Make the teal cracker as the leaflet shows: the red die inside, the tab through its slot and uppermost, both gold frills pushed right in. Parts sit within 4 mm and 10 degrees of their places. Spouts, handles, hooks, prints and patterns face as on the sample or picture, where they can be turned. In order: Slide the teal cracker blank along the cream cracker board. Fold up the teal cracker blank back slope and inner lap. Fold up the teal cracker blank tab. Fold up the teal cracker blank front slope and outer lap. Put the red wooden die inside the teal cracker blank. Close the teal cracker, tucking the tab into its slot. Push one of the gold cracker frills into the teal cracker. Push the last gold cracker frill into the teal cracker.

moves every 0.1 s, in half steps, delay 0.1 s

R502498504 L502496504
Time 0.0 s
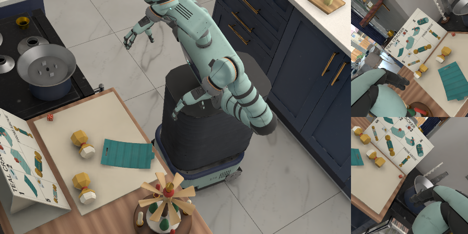C553 R499802555500600500409500459081t513490603i518589604m503590605e485777628 L541782463500600500591500541081t513510603i518411604m503410605e607796469

R502490504e506490504 L504490505
R504476505498500501500e520468515 L507478506e516474511
R510462507e529446522 L510462507499500503500e530450519
R510450507499500503500e531438521 L512448508e533434525
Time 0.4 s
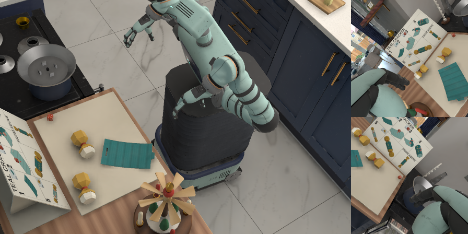C553 R500797555500600500409500459081t513490603i518589604m503590605e490770631 L542777463499600500591501541081t513510603i518411604m503410605e611790471

R507442506e531436517 L510442507e530422533
R502448504e525444513 L502450504e524426531
R496458502e517452510 L498458501e520438522
R496464500e515454509 L496462500e518442516
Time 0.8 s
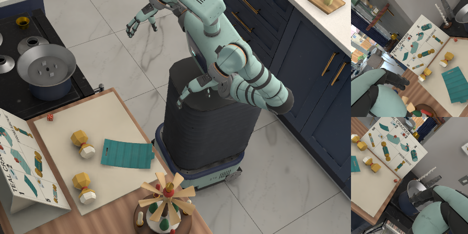C553 R501786556499600500409499459081t513490603i518589604m503590605e496756634 L543766464499600500591501541081t513510603i518411604m503410605e617774478

R498462501e517452508 L498460501e517440519
R501458502e517454508 L502458504e515438520
R500460504e514456507 L502460504e513442519
R499464503e513458505 L499462503e510442517
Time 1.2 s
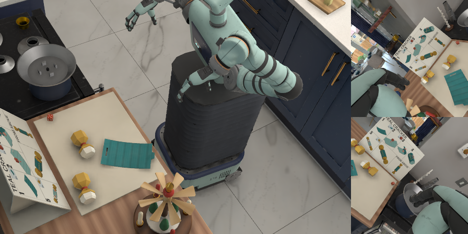C553 R500777555499600500409499459081t513490603i518589604m503590605e500745636 L543758463499600500591501541081t513510603i518411604m503410605e621760483

R496466502499500498500e512458503 L496466502500500500500e507444516
R496474500e509462505 L494474501e509448511
R496488502e505474502 L496486500500500500500e505466507
R496498502500500500500 L498496501
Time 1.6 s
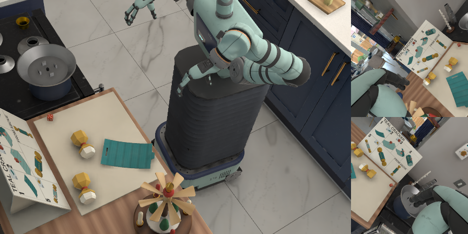C553 R499772555500600500409500459081t513490603i518589604m503590605e502737637 L542752463499600500591500541081t513510603i518411604m503410605e623749486

hold
hold
hold
hold
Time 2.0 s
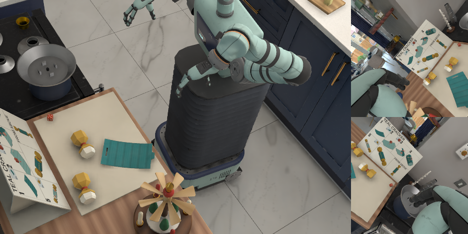C553 R499773554500600500409500459081t513490603i518589604m503590605e502737637 L541753463499600500591500541081t513510603i518411604m503410605e622749486

B503502506
R504496505 B511508520
B520516537
R495500489502500499500 B527522550
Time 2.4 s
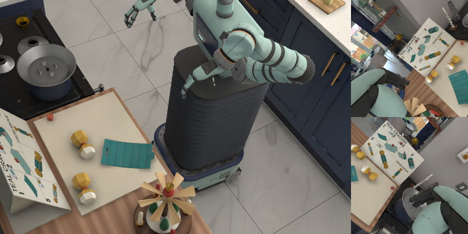C553 R499772546500600499411499454081t513490603i518589604m503590605e497737626 L547752458499600499589501546081t513510603i518411604m503410605e626749483

B530524555
B528522552
B522517540
B512510523
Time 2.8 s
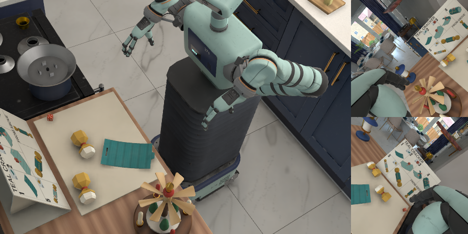C553 R500773514500600501419501441081t513490603i518589604m503590605e487737598 L561754433499600501581500559081t513510603i518411604m503410605e637750475

hold
hold
hold
hold
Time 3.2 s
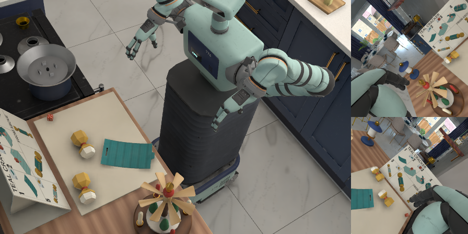C553 R502772517500600499420500440081t513490603i518589604m503590605e486737596 L564752437499600499580501560081t513510603i518411604m503410605e638749475

hold
hold
hold
hold
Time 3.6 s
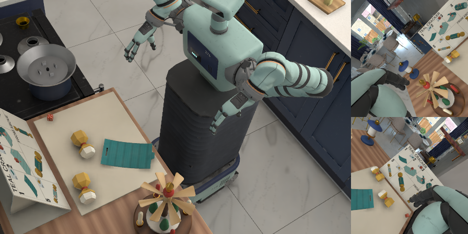C553 R502773514500600500420500440081t513490603i518589604m503590605e487737596 L563753434499600500580500560081t513510603i518411604m503410605e638749475

hold
hold
R500500500
R504504498500500496500
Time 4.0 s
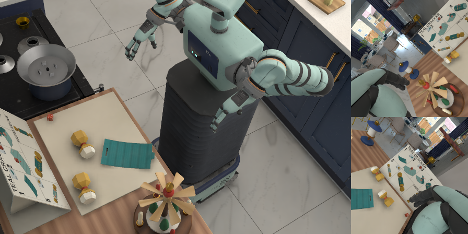C553 R502773515500600500420500440081t513490603i518589604m503590605e487737596 L564753435499600500580501560081t513510603i518411604m503410605e638749475

R512508497499500487500
R520514496498502481500e495506493
R528520494499502472500e494506492
R537526490498504461500e488514488
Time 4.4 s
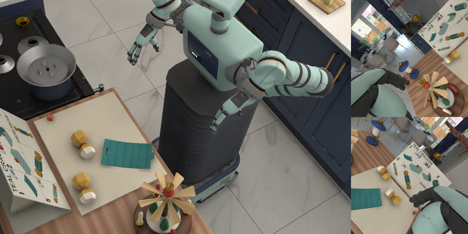C553 R506776513515599500420512441081t513490603i518589604m503590605e485739594 L564753435499600500580501560081t513510603i518411604m503410605e638749475

R545528487499508452500e483520486
R553528486499512444500e480524485
R562520481500516435500e478526484
R570512480502520425500e477530482
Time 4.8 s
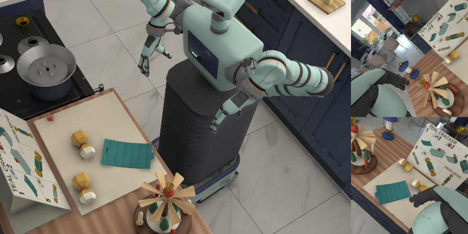C553 R520782509554584496427544447081t513490603i518589604m503590605e481743591 L563753434499600500580501560081t513510603i518411604m503410605e638749475

R574502478505528417500e474534481
R569488474510536408500e471540480
R560470467517542399500e471544480
R544458456525548393500e471548480
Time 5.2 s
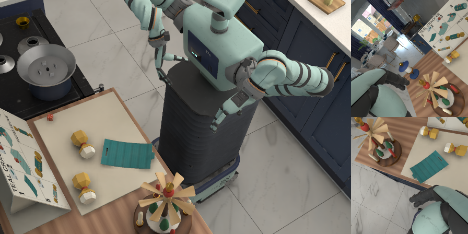C553 R536779501593532480463587469081t513490603i518589604m503590605e476751587 L564753435499600500580501560081t513510603i518411604m503410605e638749475

R522448446533554387500e471552480
R497444438542558383500e470556482
R468452431552562381500e471558484
R441468426561562377500e473562483
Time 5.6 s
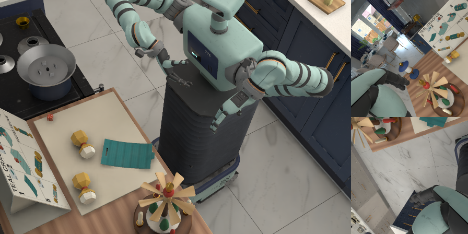C553 R535766485572467439541591500081t513490603i518589604m503590605e470762583 L564753434499600500580501560081t513510603i518411604m503410605e638749475

R421484425565562380500e476560486
R421488434557564396500e486538493
R427490449549566413500
R431500467546564421500
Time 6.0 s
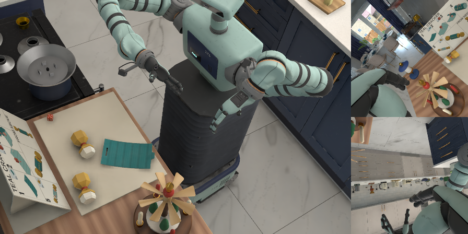C553 R516763469503471404594533493081t513490603i518589604m503590605e467770581 L563753434499600500580501560081t513510603i518411604m503410605e638749475

R432518484545562423500
R436534498546562425500
R439548511544560430500
R447558523542558438500
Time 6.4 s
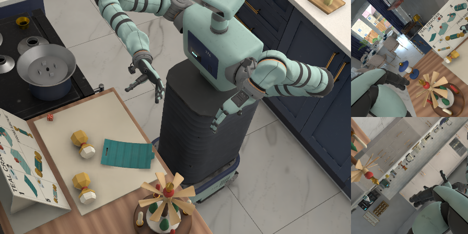C553 R500773467455518413587488452081t513490603i518589604m503590605e466772581 L564753435499600500580501560081t513510603i518411604m503410605e638749475

R452582534547556433500e497512497
R458612545555554427500e490530498
R471624554559550430500e490538493
R485618561558546437500e491536495
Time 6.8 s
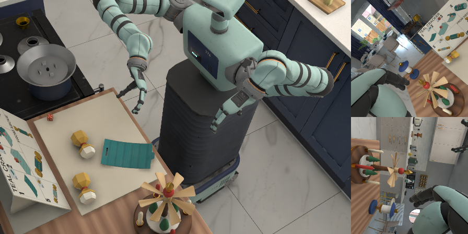C553 R491798477450573452550479416081t513490603i518589604m503590605e464778581 L564753435499600500580501560081t513510603i518411604m503410605e638749475

R496602565554542448500e494528496
R505580566549536459500e496526495
R510564563544530465500e497522497
R512550556538524472500e497522497
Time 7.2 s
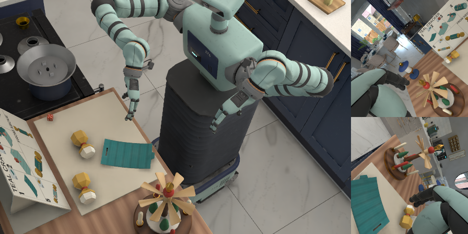C553 R492819492473596496520502402081t513490603i518589604m503590605e463784581 L564753434499600500580501560081t513510603i518411604m503410605e638749475

R510536548531518480500e498516496
R507526536524514485500e498514496
R507514525516508491500e500510496
R505506515509504496500e499508498
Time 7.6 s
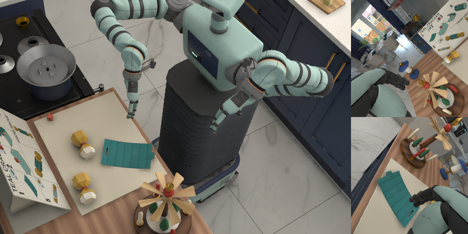C553 R494826501485598517510518402081t513490603i518589604m503590605e462787581 L563753434499600500580501560081t513510603i518411604m503410605e638749475

Re501502497
hold
hold
hold
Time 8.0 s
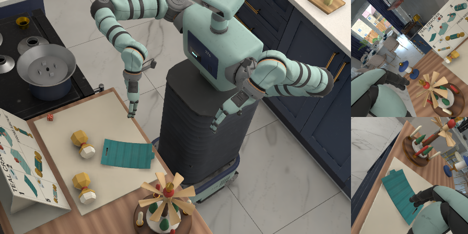C553 R494826502486597518510520403081t513490603i518589604m503590605e462787580 L564753434499600500580501560081t513510603i518411604m503410605e638749475

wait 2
R502494504
hold
R500496504
hold
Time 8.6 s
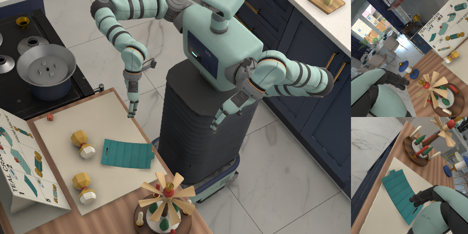C553 R495826502486597518510520402081t513490603i518589604m503590605e462787581 L564753434499600500580501560081t513510603i518411604m503410605e638749475

hold
L502498504
L506504499
L516518491504498500500
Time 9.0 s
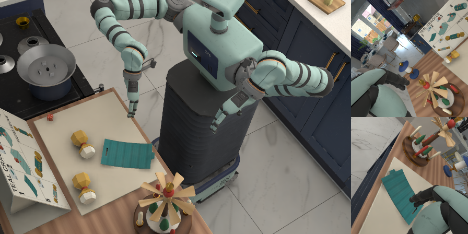C553 R494826502486597518510520402081t513490603i518589604m503590605e462787581 L564753434499600500580501560081t513510603i518411604m503410605e638750475

L525540482509498500500
L526562480512502501500
L511582484511508500500
L483596496511514495500
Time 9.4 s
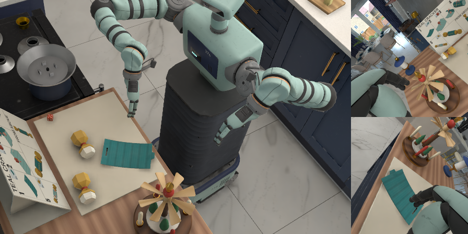C553 R495826502486597518510520402081t513490603i518589604m503590605e462787581 L568767430499600508581497559081t513510603i518411604m503410605e643764465

L451598517508522494500e474584431
L423588543501532493500e446588423
L406572563493536490500e424566433
L401550579487538490500e408546444
